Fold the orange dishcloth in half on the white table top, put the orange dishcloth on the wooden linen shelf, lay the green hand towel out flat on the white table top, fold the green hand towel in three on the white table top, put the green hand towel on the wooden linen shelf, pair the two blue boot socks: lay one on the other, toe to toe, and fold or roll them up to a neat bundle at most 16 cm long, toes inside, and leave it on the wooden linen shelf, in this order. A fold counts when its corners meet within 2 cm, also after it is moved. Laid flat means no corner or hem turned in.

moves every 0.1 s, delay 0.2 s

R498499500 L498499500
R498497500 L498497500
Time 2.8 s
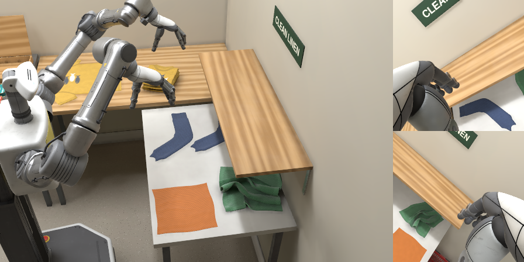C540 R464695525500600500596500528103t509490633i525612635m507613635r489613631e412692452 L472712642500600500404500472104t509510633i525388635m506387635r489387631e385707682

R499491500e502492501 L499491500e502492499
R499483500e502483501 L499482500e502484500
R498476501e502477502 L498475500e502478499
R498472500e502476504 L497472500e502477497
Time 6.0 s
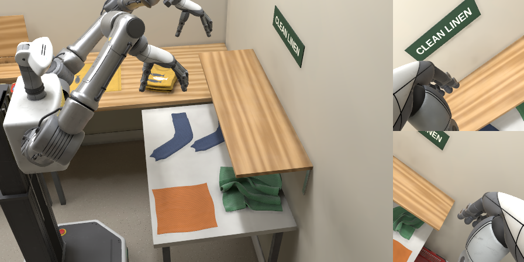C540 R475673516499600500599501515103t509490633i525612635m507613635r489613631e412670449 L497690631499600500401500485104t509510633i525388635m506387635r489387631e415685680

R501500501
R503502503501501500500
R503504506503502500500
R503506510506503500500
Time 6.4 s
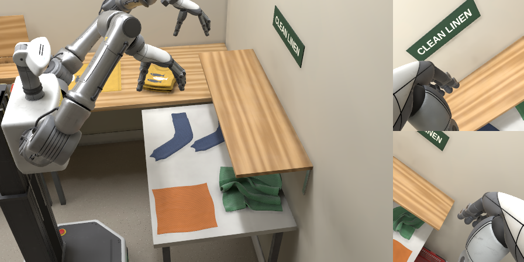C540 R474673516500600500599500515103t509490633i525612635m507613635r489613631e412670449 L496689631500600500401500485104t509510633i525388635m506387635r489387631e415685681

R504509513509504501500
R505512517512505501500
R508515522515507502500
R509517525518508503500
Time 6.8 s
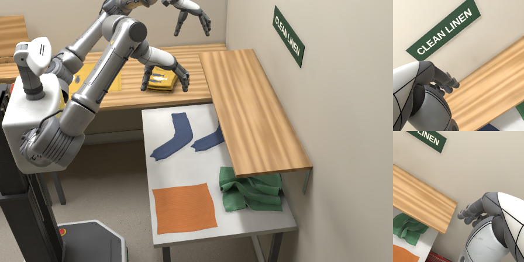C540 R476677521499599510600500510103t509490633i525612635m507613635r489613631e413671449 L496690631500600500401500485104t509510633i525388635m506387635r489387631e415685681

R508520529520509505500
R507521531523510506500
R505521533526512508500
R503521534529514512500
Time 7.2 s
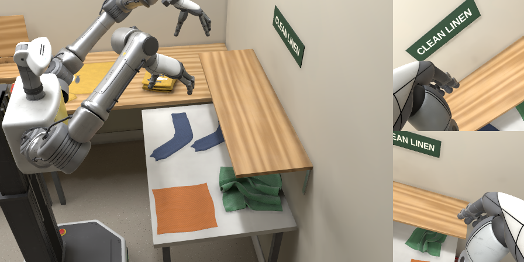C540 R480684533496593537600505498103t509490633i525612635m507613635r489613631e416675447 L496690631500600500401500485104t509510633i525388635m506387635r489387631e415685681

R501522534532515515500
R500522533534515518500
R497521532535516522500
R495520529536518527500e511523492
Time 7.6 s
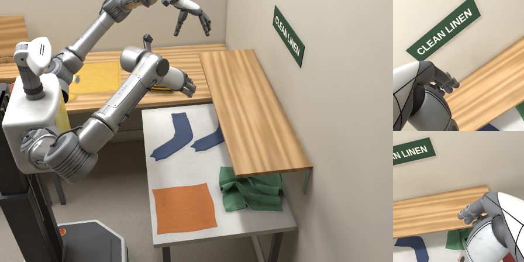C540 R482693549492568573595528484103t509490633i525612635m507613635r489613631e420681445 L496690631500600500401500485104t509510633i525388635m506387635r489387631e415685681

R493518525537518531500e510525491
R492517521538518534500e508525491
R492516516538519538500e506524491
R492517512538519541500e505523491
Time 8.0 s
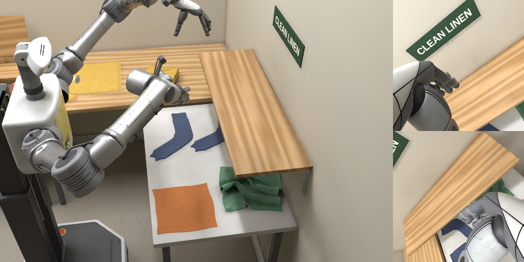C540 R480700562497518598569571489103t509490633i525612635m507613635r489613631e424690441 L496690631500600500401500485104t509510633i525388635m506387635r489387631e415685681

R492517507538518544500e505525491
R496516505540517550500
R507514504546518559500
R522517500550521565500
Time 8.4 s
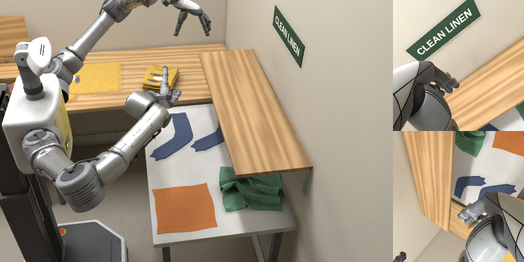C540 R479705566530471591515596525103t509490633i525612635m507613635r489613631e425699437 L496690631500600500401500485104t509510633i525388635m506387635r489387631e415685681

R535527491550523567500
R539542482548526567500e518548500
R537557475545528565500e513545500
R530570471542531562500e510545499
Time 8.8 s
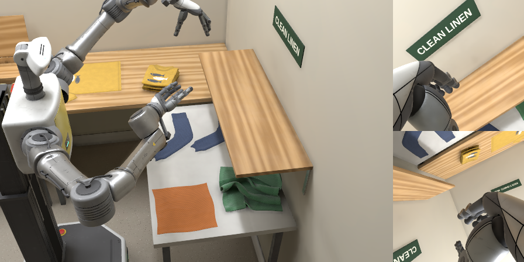C540 R493715563584477548462538584103t509490633i525612635m506613635r489613631e431713436 L496690631500600500401500485104t509510633i525388635m506387635r489387631e415685681

R521579468538532559500e506546500
R511586466533534555500
R500587466528535550500
R489585468523534545500
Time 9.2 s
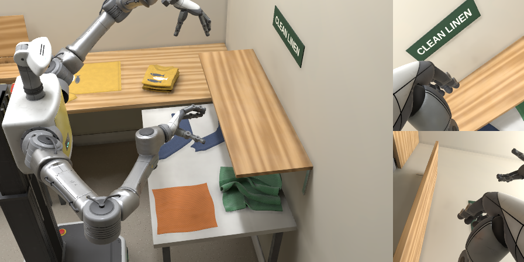C540 R505748548588546512508462592103t509490633i525612635m506613635r489613631e434731435 L496690631500600500401500485104t509510633i525388635m506387635r489387631e415685681

R480579470518533540500e495537498
R473571473514531535500e495534500
R470563475510529531500e494530500
R470553479506525526500e495526501
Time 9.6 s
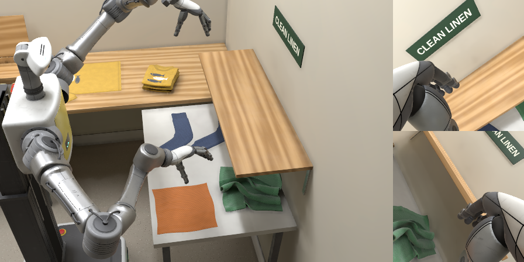C540 R498786534545589500573463558103t509490633i525612635m506613635r489613631e432746434 L496690631500600500401500485104t509510633i525388635m506387635r489387631e415685681

R471543482504521521500
R474533486502517517500
R479524490501513513500
R485515494500508508500
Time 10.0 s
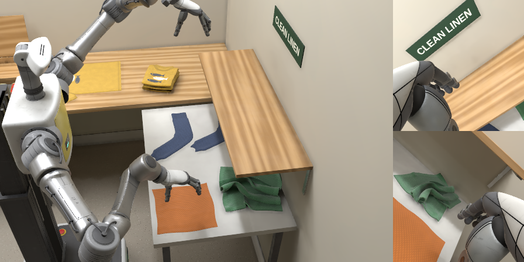C540 R485808525511599500596489526103t509490633i525612635m506613635r489613631e429757433 L496690630500600500401500485104t509510633i525388635m506387635r489387631e415685681

R492507497499504504500
hold
hold
R499498500500500500500
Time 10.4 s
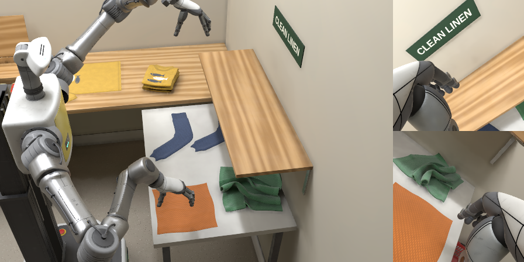C540 R479814523500600500599500515103t509490633i525612635m506613635r489613631e428760433 L496690630500600500401500485104t509510633i525388635m506387635r489387631e415685681

hold
R499499501t500502501i500497501m500497500r500497500 L498504498t500497501i500503501m500503500r500503500
R500500501t501506501i500494501m500494500r500494500 L496516493t501494501i500506501m500506500r500506500
R501501501t501509500i500491500m500491500r500491500 L494529488t501491500i500509500m500509500r500509500
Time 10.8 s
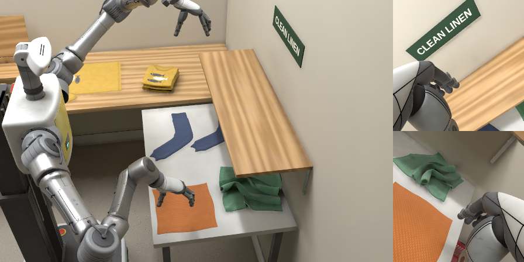C540 R479813523500600500599500515103t509490633i525612635m506613635r489613631e428760433 L496690630500600500401500485104t509510633i525388635m506387635r489387631e415685681

R501502501t502510500i500490500m500489500r500490500 L493540484t502490500i500510500m500511500r500511500
R501502501t502510500i500491499m500489500r500489500 L492547481t502491499i500509499m500511500r500511500
R501502500t502510500i500491500m500489500r500489500 L491550478t502490500i500510500m500511500r500511500
R502502500t502511500i500490500m500489500r500489500 L490549478t502490500i500510500m500511500r500511500e507517504
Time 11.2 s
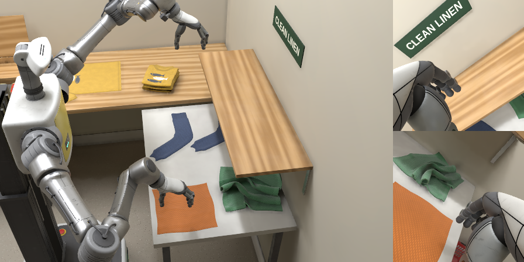C540 R480814523500600500599500515084t510501634i525601636m506602635r489602631e428760433 L494704624500600500401500485085t510499634i525399636m506398635r489398631e416690683

R502502501t502511500i500489500m500489500r500489500 L490549478t502489500i500511500m500511500r500511500
R501502501t502511500i500489500m500489500r500489500 L491549479t502489500i500511500m500511500r500511500
R501502501t502511500i500489500m500489500r500489500 L492549479t502489500i500511500m500511500r500511500
R501502501t502509500i500489500m500489500r500489500 L492549479t502490501i500511500m500511500r500511500
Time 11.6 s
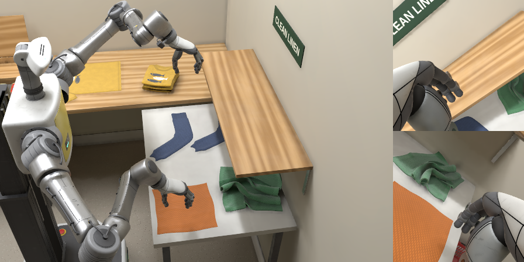C540 R481816523500600500599500515058t513513634i525588636m506588635r489588631e428761434 L491725615500600500401500485059t512487634i525412635m506412635r489412631e419697685

R501502500t501508500i500495500m500495500r500495500 L491550478t501492501i500505500m500505500r500505500
R501502500t500502500i500495500m500496500r500496500 L491550478t500498500i500504500m500504500r500504500e516523492
R501502501t500502500i500498500 L491549479t500498500i500502500e516523490
R501502501i500497500 L491549479t500496499i500504500m500503500e516526490
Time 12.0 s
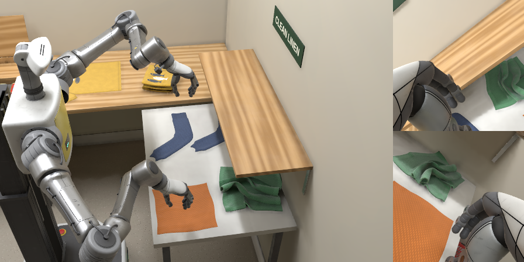C540 R482817523500600500599500515036t514524634i525577636m506577635r489577631e428762434 L488747605500600500401500485036t514475635i525423636m506423635r489423631e425707684

R502502501t501511498i500493498m500496499 L491549479t500500499i500501500m500501500
R502502501t500501500i501500500m500499500 L491550479t500499500
R501502501i500502500 L491549479
R501502501i500504501m500502500 L491549479
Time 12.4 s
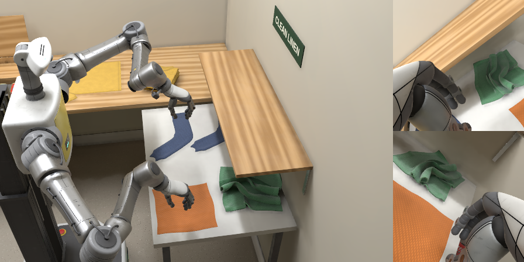C540 R483818523500600500599500515027t515529633i525572635m506574635r489576631e429763435 L485769596500600500401500485032t515474634i525426636m506425635r489424631e432717679

R501502501m500501500 L491549478e514532482
R501502501 L491550479
R501502501 L492550479
R501501501 L492549479
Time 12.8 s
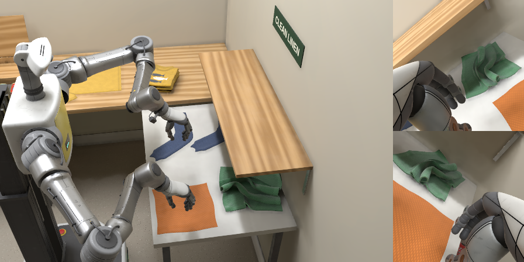C540 R484819523500600500599500515033t515526634i525575635m506575635r489576631e429764435 L481790586500600500401500485033t515474634i525425636m506425635r489424631e439731672

R501501501 L491549479e507535478
R501501501 L491546481e505530479
R501501501 L493536485e502527484
R500501501 L495523490e501519488
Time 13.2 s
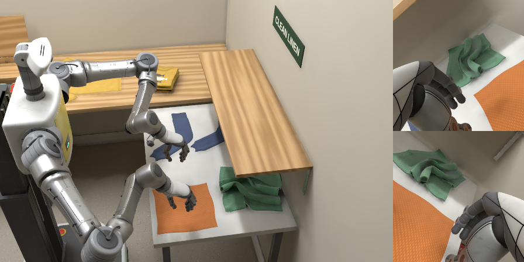C540 R485820524500600500599500515033t515526634i525575635m506575635r489576631e429765436 L478812577500600500401500485033t515474634i525425636m506425635r489424631e443747662

L497510496
hold
hold
hold
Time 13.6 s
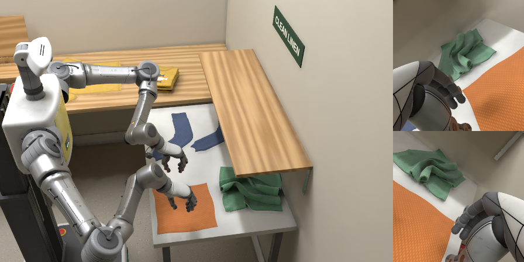C540 R486821524500600500599500515033t515526634i525575635m506575635r489576631e429765436 L477821573500600500401500485033t515474634i525425636m506425635r489424631e444755657

hold
hold
R499498501 L499498501
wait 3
R502512501 L502513501
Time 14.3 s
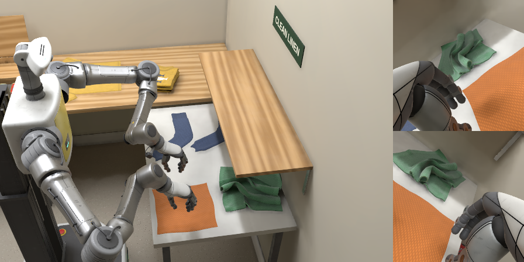C540 R486821524500600500599500515033t515526634i525575635m506575635r489576631e429765436 L477820573500600500401500485033t515474634i525425636m506425635r489424631e444755657

R506528501500499499500 L506528502500499499500
R510542502 L510542502e496525494
R512548501500499499500 L512548501500499499500e495527492
R511547501 L510547502e494528492
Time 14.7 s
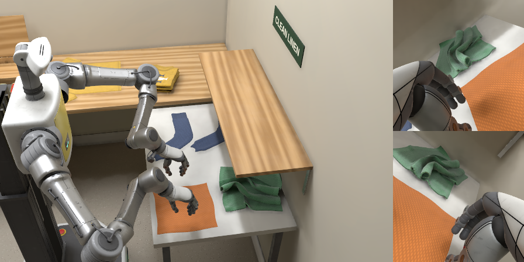C540 R488829524500600500599500516033t515526634i525575635m506575635r489576631e429769437 L479828573500600500401500484033t515474634i525425636m506425635r489424631e443759657

R507540501 L507540501e494524493
R503529501501500498500 L503529501499500498500e495518495
R500519501 L500519501
R499509501500500499500 L499509501
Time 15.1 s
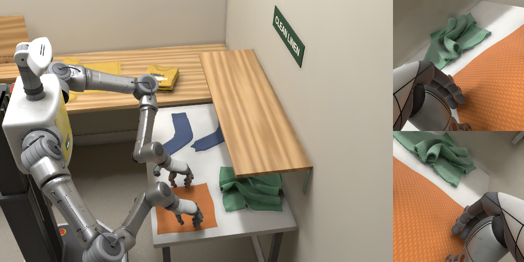C540 R492848524500600500599500516033t515526634i525575635m506575635r489576631e427779441 L484847573501600501401501484033t515474634i525425636m506425635r489424631e441769653

R499502501
L499501501
Lt500501500
R499502500500500500500t500500501i500498500m500499500r500498500 Lt500499500i500502500m500502500r500502500
Rt501504501i500495500m500495500r500495500 L499501501t501496500i500506500m500505500r500505500
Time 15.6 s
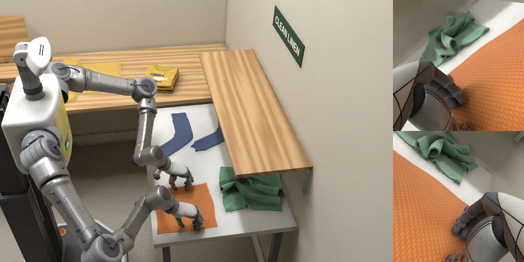C540 R492851524502600500599498517033t515526634i525575635m506575635r489576631e426783442 L483851574502600500401502484032t515473634i525425636m506425635r489424631e440773653

Ri500495500
R500502499t501505500i500495500m500495500r500495500 L499501502t501496500i500506500m500505500r500505500
Rt501506500i500495500m500495500r500495500 Lt501496500i500506500m500505500r500505500
Rt501506500i500495500m500495500r500495500 Lt501496500i500506500m500505500r500505500
Rt501505500i500494500m500495500r500495500 Lt501496500i500506500m500505500r500505500
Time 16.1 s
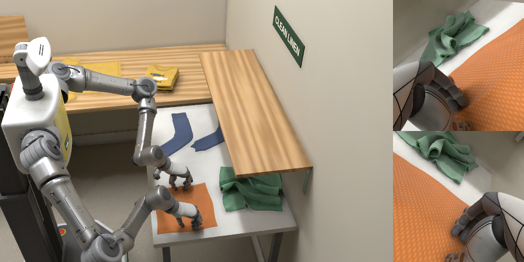C540 R492851524501600500599499517026t515528635i525570636m506570635r489571631e426782442 L483851574502600500401502484024t515471634i525431636m506430635r489429631e440773653

Rt501506500i500494500m500495500r500495500 Lt501495500i500506500m500505500r500505500
Rt501506500i500494500m500495500r500495500 Lt501495500i500506500m500505500r500505500
Rt501506500i500494500m500495500r500495500 Lt501495500i500506500m500505500r500505500
Rt501506500i500494500m500495500r500495500 Lt501495500i500507500m500505500r500505500
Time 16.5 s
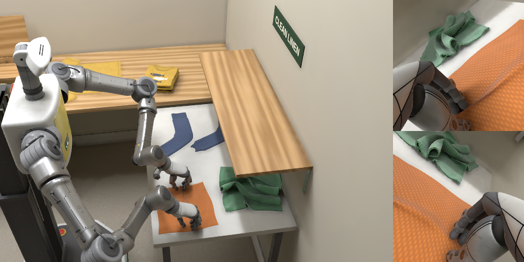C540 R492851524501600500599499517015t516533635i525564636m506564635r489565631e426782442 L483851574502600500401502484014t516468634i525438636m506436635r489436631e440773653

Rt501506500i500494500m500495500r500495500 Lt501495500i500507499m500505500r500505500
Rt501507500i500493499m500495500r500495500 Lt501495500i500506499m500505500r500505500
Rt501507500i500494499m500495500r500495500 Lt501494500m500505500r500505500
Rt501507500m500495500r500495500 Lt501493500m500505500r500505500
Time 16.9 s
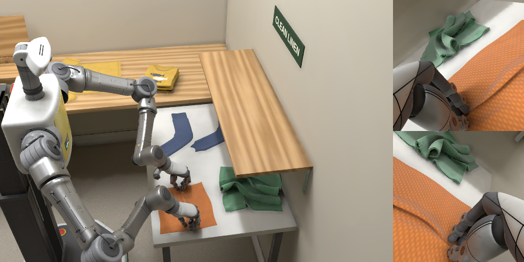C540 R492851524501600500599499517002t517539635i525557636m506558635r489558632e426782442 L483851574502600500401502484003t516463635i525445636m506443635r489442631e440773653

Rt501508499i499497499m500496500r500496500 Lt501492500r500504500
R499503500t501512496i498495498m500497498 Lt502491499
Rt504530487i495485493m499492495 Lt502487496i498504498m500504498
R499501500t506543475i493476487m499487492 L500500501t504469487i496514494m499509495
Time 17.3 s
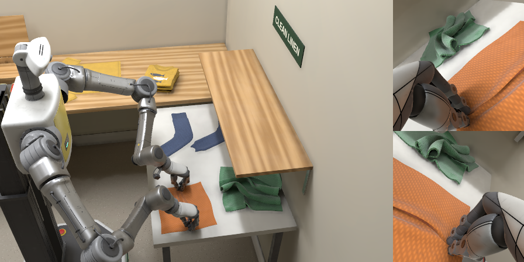C540 R492851524502600500599498517000t517544636i526553635m506553636r489553632e426782442 L483850574502600500401502484000t517460636i525447635m506447636r489448632e440772653

R499490501t507545472i491474486m499486492 L500490501t506455476i493523489m499514492
R499477501t506541474i489475487 L499478500t507452472i492525486m498515491
R499469501t505538475i489472485m500496497 L498470500t505461475i490522488
R498471501t505537476i489471485 L498471500t505464476i490525486m500504497e506481502
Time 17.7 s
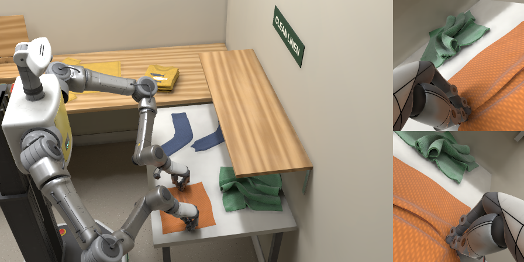C540 R492850524501600500599499516000t519553633i528555636m505544631r489552632e426782442 L484849574502600500401502484000t519450633i528449635m506452634r489449632e440772653

R499481501t505537476i489472485m500499500 L498482500t505465477m500502499e504487501
Rt505537476 Lt505466477
Rt498492502i497499499m501513506r500504500 Lt498509502i497500499m501486506r500496500
Rm501513506 Lt498509503
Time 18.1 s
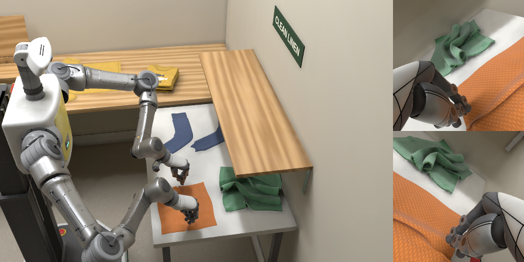C540 R492839524502600500599498516000t519554632i528555636m505541629r489552632e428776440 L483839574502600500401502484000t519445632i528445636m505459629r489449632e442765655

Ri497498499 L499499501i497501499
Rt501509496i496490496m500503501 Lt504482491i495515494m500500499
Rt503513494i496488495m500501500 Lt503486493i497513495m500499500
Rt502509496i497489496m500502501 Lt501494496i498510497m500498501
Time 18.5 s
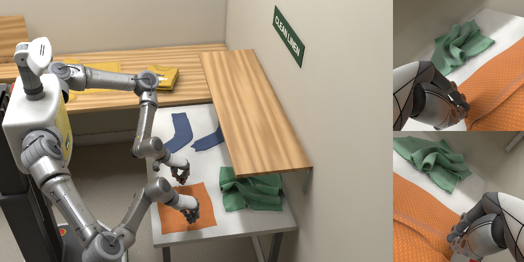C540 R492839524502600500599498516000t519550633i526558636m506549632r489555632e428776440 L483839574502600500401502484000t519449633i526442636m506451632r489445632e442765655

Rt501506497i498491497m500503502 Lt500498498i498508497m500497502
Rt500500499i499494498m500505503 Lt499505500i498503499m500495503
Rt499496500i499497499m500505503
Li499502500
Rm500505502 Lt499503501
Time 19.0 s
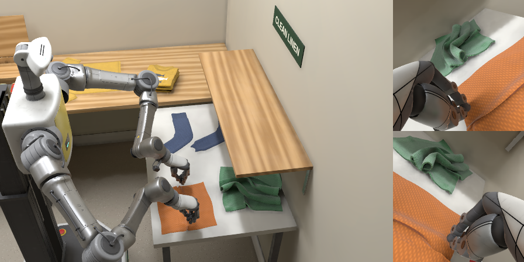C540 R492839524502600500599498517000t519551632i527558637m506549632r489555632e428776440 L483839574502600500401502484000t519449632i527443636m506451632r489445632e442765655

Rt498491501i501504500m500511503r500506500 L499500501t498509501i501496500m500489503r500494500
R499500501t497481501i501513501m500518503r500513500 Lt497519502i501486502m500482503r500491499
R499501501t496475501i500519500m500521502r500515500 L499501500t496525501i500481500m500479503r500486500
Ri499516500m500516501r500510499 Li501482500m500484501r500484500
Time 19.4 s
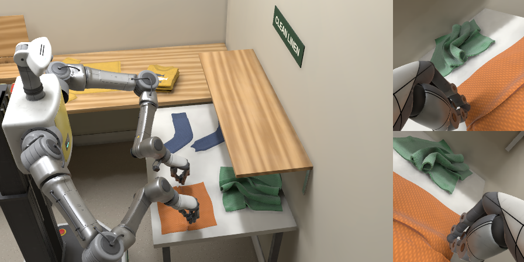C540 R492839524502600500599498517000t518549632i527558636m506551633r489556632e428776440 L483839574502600500401502484000t518452632i527442637m506449633r489444632e442765655

R500500501m500510500r500509500 L498501501t498509500i499488499m500490500
R500500501t500498500i499502499 Li499496498
R499500501t500500501m501502500 L499501501t500499501
R500504500t500501501 L499504500500499500500i499501499m501500500
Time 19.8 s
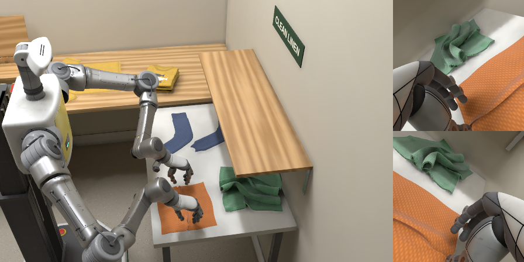C540 R493840524502600500599498517034t514525633i526577636m506573636r489571631e428777440 L483839573502600500401502484035t514476633i527424637m506426636r489426631e441766654

R503517500500498500500 L497516500500497500500
R505527500500496500500i499499500 L496527501500496500500
R503526500t500501500e499510506 L498526501t500499500i499501500e496516493
R500518501 L499519501i499501499e498509495
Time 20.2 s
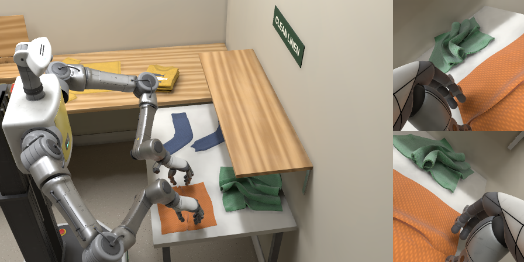C540 R493843524501600500598499518035t514525634i526576636m507575635r489575631e428779441 L483843573502600500402502482035t514475634i526424636m506425636r489424631e441769654

R499508501 L499508501
L498502501
hold
Rt500501501
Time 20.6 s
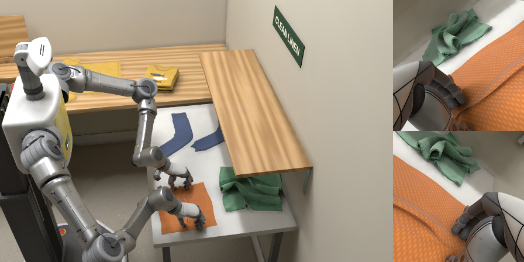C540 R494851524501600500598499520033t515526634i525575636m507575635r489575631e427782442 L483851573502600500402502480033t515474634i525425635m507425635r489424631e440773652

Ri500497500m500498500r500497500 Lt500499501i500501500m500502500r500502500
R499502500t501504500i500494500m500495500r500495500 Lt501496500i500504500m500505500r500505500
Rt501505500r500495500 L499501502
R499503499t501506500i500494500m500495500r500495500 Lt501495500i500504500m500505500r500505500
Ri500494500m500495500r500495500 Li500504500m500505500r500505500
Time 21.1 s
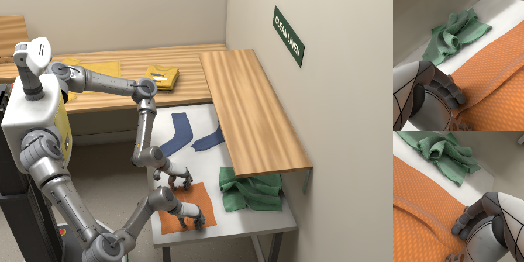C540 R494851524501600500598499520030t515526634i525573636m507573635r489573632e427781442 L483851573502600500402502480031t515473634i525426635m507427635r489426631e440773652

Rt501505500i500494500m500495500r500495500 Li500504500m500505500r500505500
Rt501505500i500494500m500495500r500494500 Lt501496500i500504500m500505500r500505500
Rt501506500i500494500m500495500r500494500 Lt501495500i500504500m500505500r500505500
Rt501506500i500494500m500495500r500494500 Lt501495500i500504500m500505500r500505500
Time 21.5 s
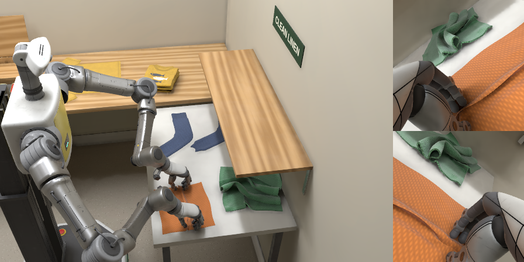C540 R494851524501600500598499520019t515530635i525565636m507567635r489567632e427781442 L482851574502600500402502480022t515470634i525431635m507433635r489433631e440773652

Rt501506500i500493500m500495500r500494500 Lt501495500i500505500m500505500r500505500
Rt501506500i500493500m500495500r500494500 Lt501494500i500505500m500505500r500505500
Rt501506500i500493499m500495500r500494500 Lt501494500i500505500m500505500r500505500
Rt501506500m500494500r500494500 Lt501494500i500505500m500506500r500505500
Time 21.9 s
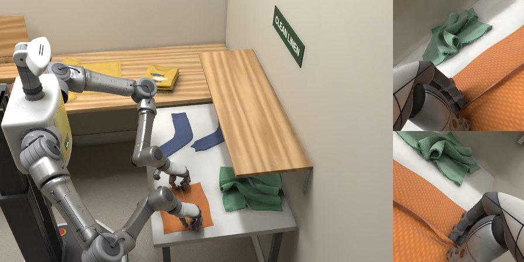C540 R494851524501600500598499520008t516536635i525559636m507561635r489559632e427781442 L482851574502600500402502480013t516467635i525436635m507439635r489439631e440773652

Ri500496499m500494500 Lt501493500i500505500m500506500r500505500
Rt500502499i499497499m500494499 Lt501493500i500505500m500506500r500505500
R499503500t501512497i498493498m500496498 Lt501492499i500505499r500504500
R499503500t502520493i497490496m499495497 Lt501496499i500506499m500502499
